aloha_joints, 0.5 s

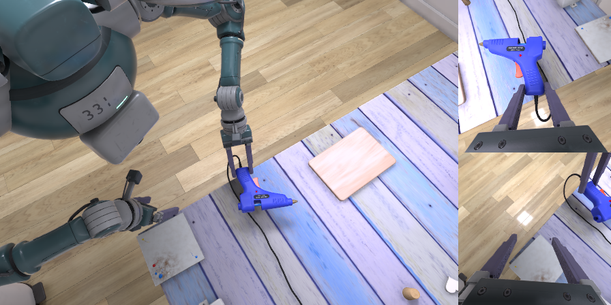R joints 33 43 -71 120 -122 67 -43, 208 -46 120, -7 43 -90, 94 32 8, 75. L joints 15 61 -62 112 -154 34 25, 300 183 75, 45 -32 -83, -62 -79 -3, 40. Torso joints 643. Camera 503 -77 865, -31 32 -90, 76 65 -3
[0.253, 1.066, -1.085, 1.947, -2.685, 0.596, 0.430, 0.50, 0.575, 0.754, -1.239, 2.093, -2.130, 1.172, -0.749, 0.94, 0.643]

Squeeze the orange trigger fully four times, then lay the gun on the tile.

[0.416, 0.965, -1.350, 2.057, -2.614, 0.680, 0.057, 0.38, 0.573, 0.698, -1.253, 2.064, -2.163, 1.179, -0.726, 0.94, 0.643]
